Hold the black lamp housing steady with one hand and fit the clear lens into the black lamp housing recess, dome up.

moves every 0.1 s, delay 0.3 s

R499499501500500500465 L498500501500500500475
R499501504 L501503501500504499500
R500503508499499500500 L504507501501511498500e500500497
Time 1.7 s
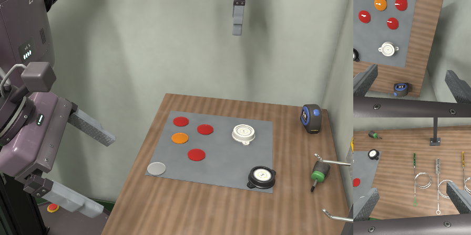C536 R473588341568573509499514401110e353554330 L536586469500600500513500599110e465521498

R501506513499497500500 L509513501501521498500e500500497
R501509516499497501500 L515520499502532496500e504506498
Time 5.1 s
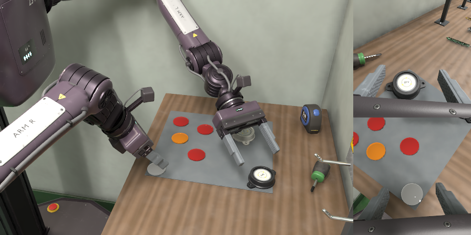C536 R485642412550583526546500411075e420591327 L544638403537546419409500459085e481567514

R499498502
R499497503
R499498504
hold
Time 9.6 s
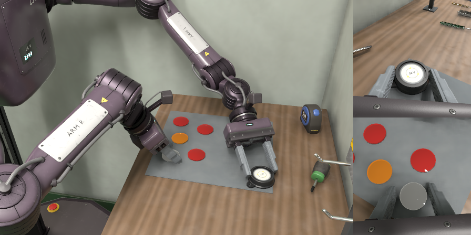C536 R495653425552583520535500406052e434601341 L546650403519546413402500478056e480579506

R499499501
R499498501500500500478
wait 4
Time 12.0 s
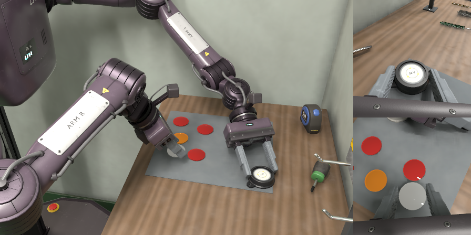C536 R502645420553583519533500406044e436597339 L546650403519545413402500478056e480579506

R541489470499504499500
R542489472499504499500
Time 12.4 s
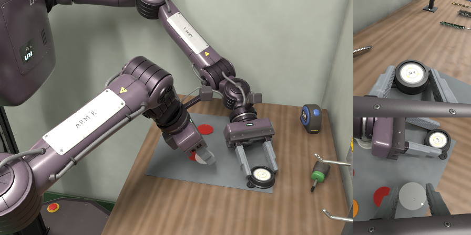C536 R520640406553583516528500404044e437593338 L546650403519545413402500478056e480579506

R547497500500503500500
R539507509
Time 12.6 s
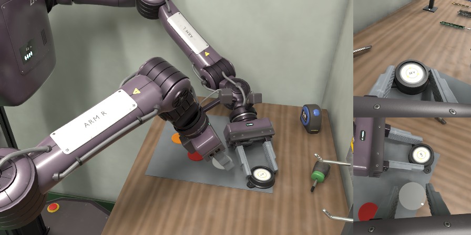C536 R530638400554583514525500403044e439591340 L546650403519546413402500478056e480579506

R527515511499502499500 L499499501
R514517509
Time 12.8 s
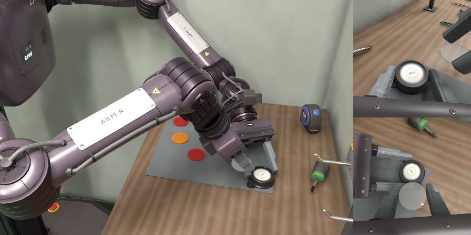C536 R540637400554583513523501403044e445590345 L546650402519546413402500478056e480579506

R503515506
R499509503
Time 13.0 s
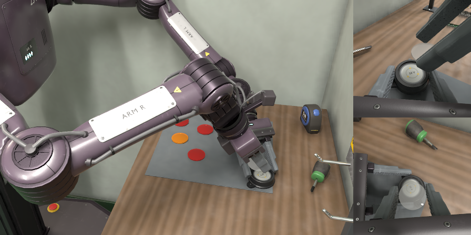C536 R547641402554583512522500402044e449590350 L546650403519545413402500478056e480579506

hold
R498500501
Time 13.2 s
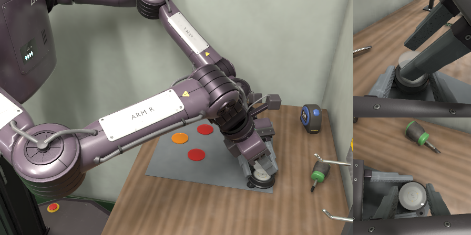C536 R549644403554583512522500402044e449591351 L546650403519545413402500478056e480579506

hold
R499500501
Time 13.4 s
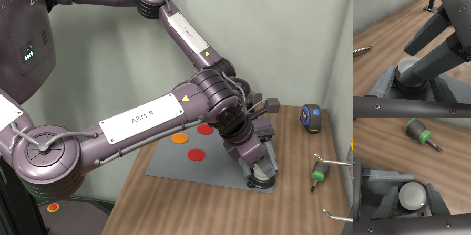C536 R549645403555583512522500402044e449592351 L546650403519545413402500478056e480579506

R499503500
R499507500
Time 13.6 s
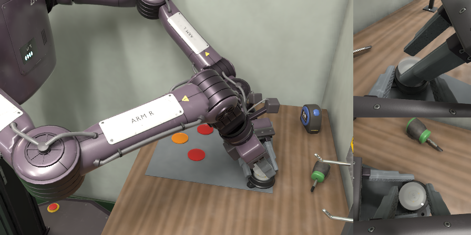C536 R548645403555583512522500402044e449592351 L546650403519545413402500478056e480579506

R499508500
R499505501500500500510
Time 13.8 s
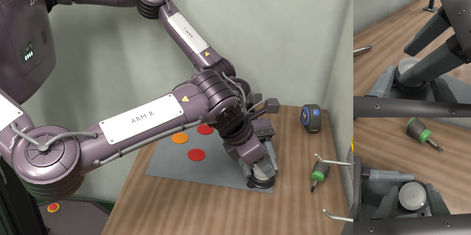C536 R548646403555583512522500402044e449592351 L546650403519545413402500478056e480579506

R499502501500500500507
hold
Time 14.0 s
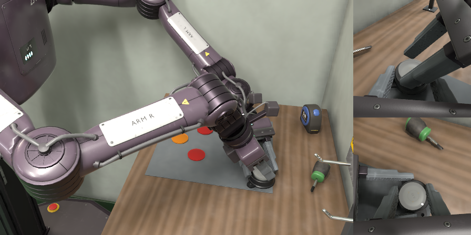C536 R548648403554583512522500402044e449593351 L546650403519545413402500478056e480579506

hold
R498500500500500500500
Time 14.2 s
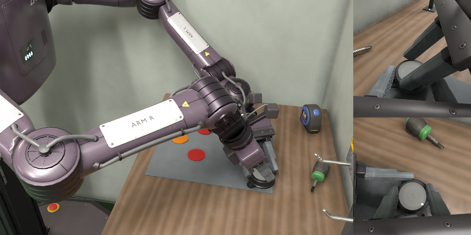C536 R549648403555583512522500402044e449593351 L546650403519545413402500478056e480579506

hold
hold
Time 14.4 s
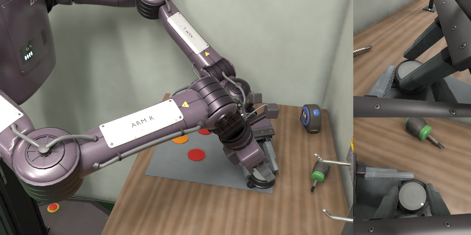C536 R549648403555583512522500402050e449593351 L546650403519546413402500478056e480579506

R498496501
R498492501500500500473
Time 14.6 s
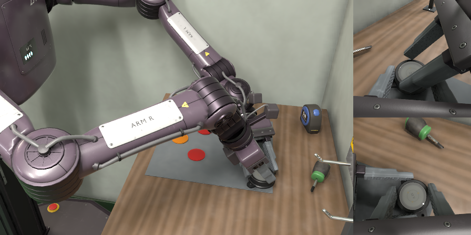C536 R548648403555583512522500402051e449593351 L546650403519545413402500478056e480579506

R499492501
hold
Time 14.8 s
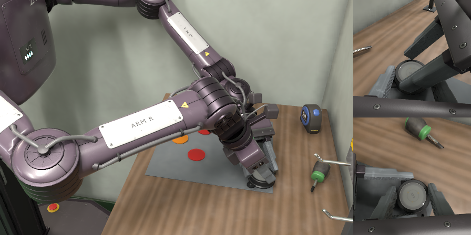C536 R548648403554583512522500402051e449593351 L546650403519545413402500478056e480579506

hold
hold
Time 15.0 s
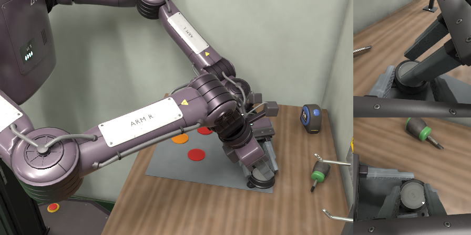C536 R548646403555583512522500402024e449592351 L546650403519545413402500478056e480579506

R499501500
R499503500
R499505500
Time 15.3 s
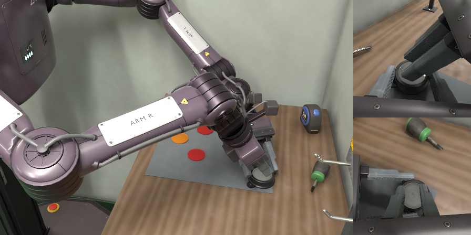C536 R548646403555583512522500402024e449592351 L546650403519545413402500478056e480579506

R499504501
hold
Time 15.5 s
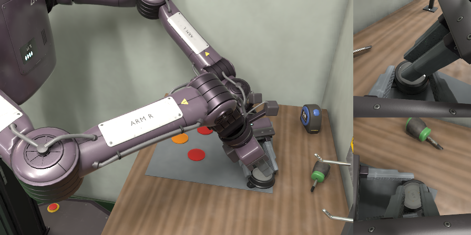C536 R548647403555583512522500402024e449593351 L546650403519545413402500478056e480579506

hold
R499494500
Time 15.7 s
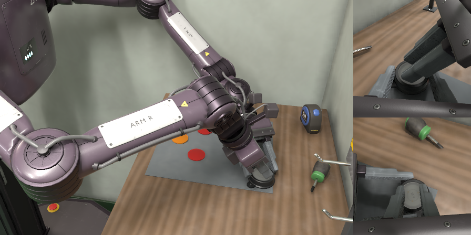C536 R548648403555583512521500402024e448593351 L546650403519545413402500478056e480579506

R498484499500500501536 L499499500500500500520
R495471496500500500500
R490465492
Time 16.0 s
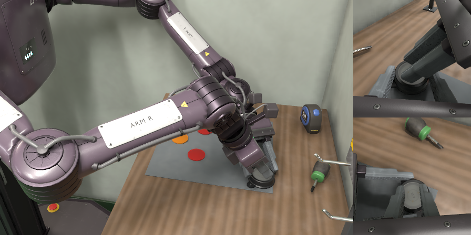C536 R548648403555583512521500402024e449593351 L546650403519545413402500478056e480579506

R485464487
R480467485 L499497501
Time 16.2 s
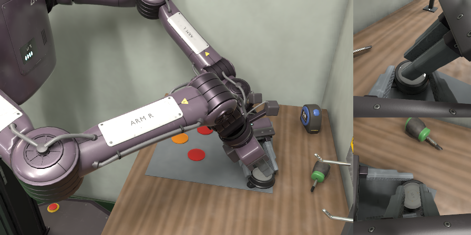C536 R548643402554583512522500402024e449591350 L546650403519546413402500478056e480579506

R479470485 L499491502
R480474486e491483485 L501482503
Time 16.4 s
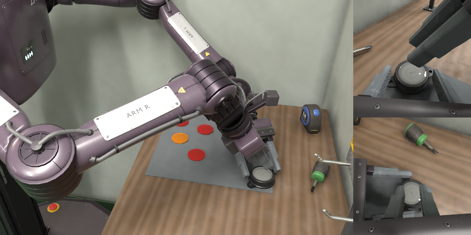C536 R546635400555583512522500402036e447588347 L546650402519546413402500478076e480579505

R484480490e492480486 L507474505
R489486493e495483491 L513468506
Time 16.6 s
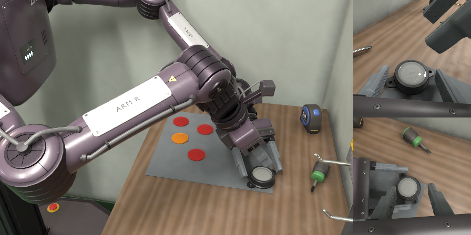C536 R541629396555583512522500402060e445586343 L547650402519546413402500478076e481578506

R494493497 L517467507
L519468507
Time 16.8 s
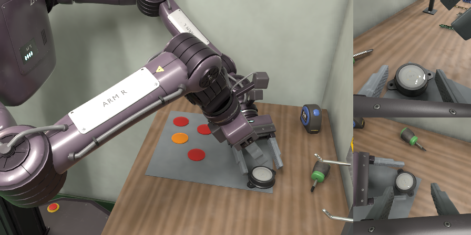C536 R537623393555583512522500402060e443581339 L547645403519546413402500478076e481574507

L514476506
L509483504
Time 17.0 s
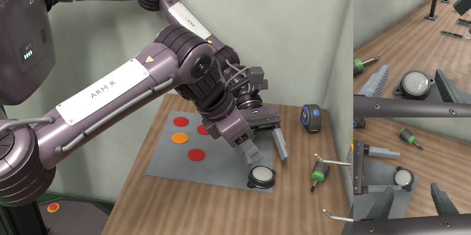C536 R535621392555583512522500402060e442579338 L551638404519545413402500478076e481571507

L503492503
L500496501
